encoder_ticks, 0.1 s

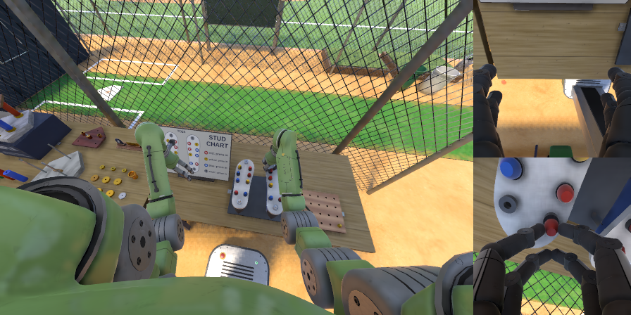R joints -12 14 17 80 135 130 30, 559 -85 206, 12 6 -99, -43 90 0, 13, tips 19 -15 146, 18 14 146, -18 5 147, -18 -7 147. L joints 26 -31 78 69 68 -157 132, 397 351 286, 0 0 -100, 0 -100 0, 126, tips 18 74 147, 18 -74 147, -18 -74 147, -18 74 147. Torso joints 822. Base. Camera 104 13 917, 56 10 -83, 18 -98 0
1908,2208,2244,2956,3584,3525,2392,13,19,-15,146,18,14,146,-18,5,147,-18,-7,147,2343,1692,2939,2836,2819,262,3548,126,18,74,147,18,-74,147,-18,-74,147,-18,74,147,822,0,0,2048

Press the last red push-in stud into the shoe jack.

1908,2209,2235,2954,3596,3506,2403,0,19,-11,145,18,9,145,-18,0,144,-18,-2,144,2343,1692,2939,2836,2819,262,3548,126,18,74,147,18,-74,147,-18,-74,147,-18,74,147,822,0,0,2048
